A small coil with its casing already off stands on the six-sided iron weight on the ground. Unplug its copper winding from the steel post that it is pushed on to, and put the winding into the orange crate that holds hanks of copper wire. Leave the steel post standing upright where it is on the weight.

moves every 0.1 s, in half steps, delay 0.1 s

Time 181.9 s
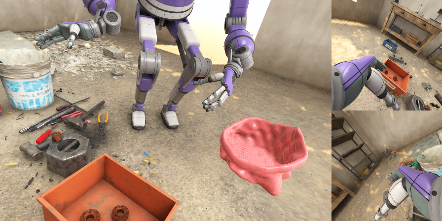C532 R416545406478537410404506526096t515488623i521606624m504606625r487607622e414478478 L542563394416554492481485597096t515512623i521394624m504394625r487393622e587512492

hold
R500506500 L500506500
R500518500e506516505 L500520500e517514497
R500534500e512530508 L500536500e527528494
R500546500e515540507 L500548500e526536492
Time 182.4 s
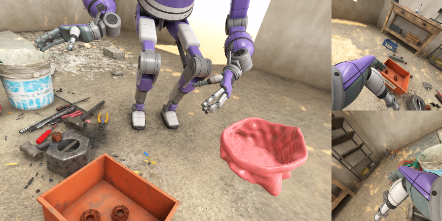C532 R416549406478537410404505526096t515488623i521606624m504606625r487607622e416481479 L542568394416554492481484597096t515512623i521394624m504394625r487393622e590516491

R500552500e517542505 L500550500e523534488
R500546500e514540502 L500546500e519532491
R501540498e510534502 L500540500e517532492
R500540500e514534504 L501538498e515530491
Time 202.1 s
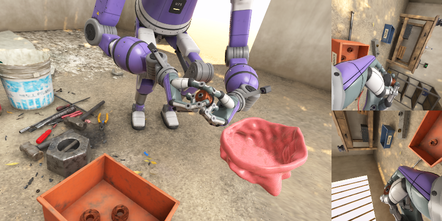C532 R532544347579467448479564426008t517530624i516563625m507544568r490541563e445538438 L533547350418449475518435574015t515474623i516433625m507455563r490458556e586541454

R502498499t502533484i505470485m500501498r500500497 Li505533485
R503498497t502532485i505472486m500500497 Lt505467488i505534485
Rt502532485m500500498r500500497
Rt501530486m500499499
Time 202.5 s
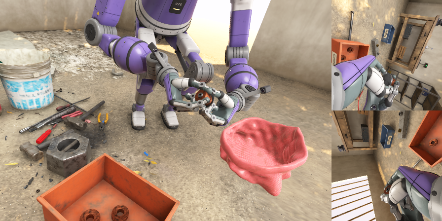C532 R532544347579467448479564426002t518534623i517558623m507545565r490541560e445538437 L533547350418449475518435574014t516473623i516433625m507455563r490457556e586541454

R500500500i504475488m500499499r500501497
Rm500499500
hold
hold
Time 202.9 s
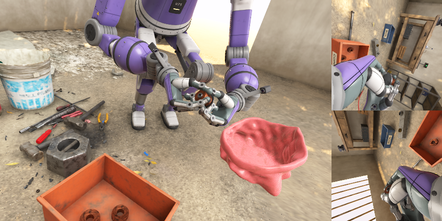C532 R532543347579466448479564426001t518535623i517557623m507546562r490542557e445538437 L533548350418449475518435574014t517473624i515433625m507455563r490457556e586541454

R493496499
R488492497r500501499 Lt502468487i506534485
R484490494
R482490494
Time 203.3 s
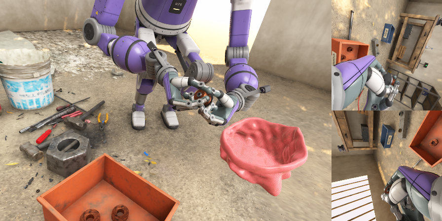C532 R531543347579467449479564426002t516535622i517557623m507546562r490543556e444538437 L532547350418449475518435574014t517473624i515433625m507455563r490457556e586541454

R480490493
R482492493
R481492491t505530486m500499501
R481490491
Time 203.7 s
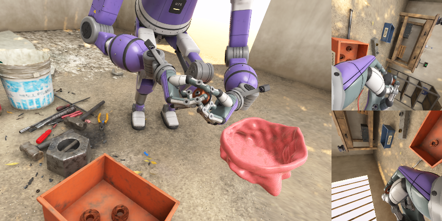C532 R530542346579466449480564426002t514534622i516557623m507546562r490543556e442537436 L531546350418449476519435574014t517473624i516433625m507455563r490457556e586541453

R481490491
R479490492
R479490492
R478490490
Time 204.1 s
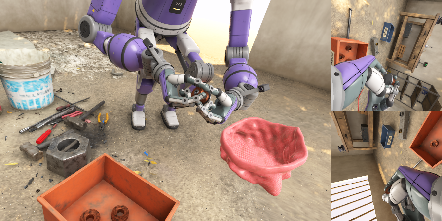C532 R529541346579466449480565426002t514534623i516556623m507546561r490543556e441537436 L531546350418449476519435574014t517473624i516432625m507455563r490457556e586541453

R478490490
R478490490
R491496499t505526487i504480489
R495496498
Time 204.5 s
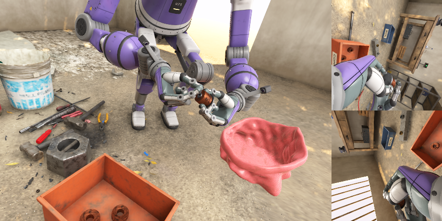C532 R525539345579466448479564426000t514541621i518549621m507545563r490543556e438536435 L533547350418449475518435574014t516472623i516433625m507455563r490457556e586541454

R495496498t501497504i498508505m500498512r500497510
R497498499t501498503i498507504
Rt502500503i499505503r500498509
R500500500t501500501m500500502
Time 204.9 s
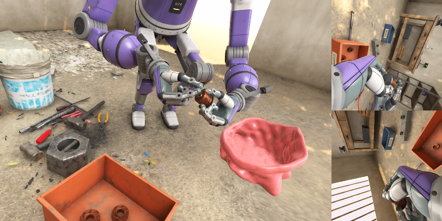C532 R524539344579467448479564426000t514540624i516555625m507543573r490540564e436535434 L533547350418449475518435574014t516472623i516433625m507455563r490457556e586541454

R501502502t501496500i500502500m500501500
R502504506t500497500i500501500
R503506507t500493500i499504500
R502506506t500497500i500502500
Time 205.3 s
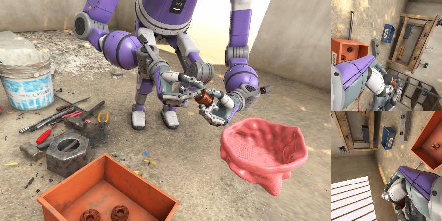C532 R525539345579467448479564426000t515537624i516557625m507544574r490540566e437535435 L533547350418449475518435574014t516472623i516433625m507455563r490457556e586541454

R502506504t500494500i499506500
R502504504t500499500i500502500
R502504504t500494500i499506500
R502506506t500498500i499501500
